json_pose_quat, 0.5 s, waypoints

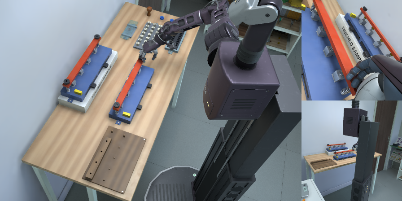R 265 -499 100, 1 0 -100, 98 20 1, 32, tips 12 15 105, 20 63 105, 5 56 103, -9 34 55, -18 33 50. Base. Camera 406 624 1284, -9 -59 -80, -100 5 8
{"arm": {"position": [0.265, -0.499, 0.100], "rotation": [0.004, 0.631, 0.776, 0.003], "gripper": 0.032, "thumb": [0.012, 0.015, 0.105], "index": [0.020, 0.063, 0.105], "middle": [0.005, 0.056, 0.103], "ring": [-0.009, 0.034, 0.055], "little": [-0.018, 0.033, 0.050]}, "base": [0.000, 0.000, 0.000]}

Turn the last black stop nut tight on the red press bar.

{"arm": {"position": [0.295, -0.522, 0.096], "rotation": [0.000, 0.630, 0.777, 0.002], "gripper": 0.039, "thumb": [0.012, 0.014, 0.105], "middle": [0.006, 0.068, 0.106]}, "base": [0.000, 0.000, 0.001]}
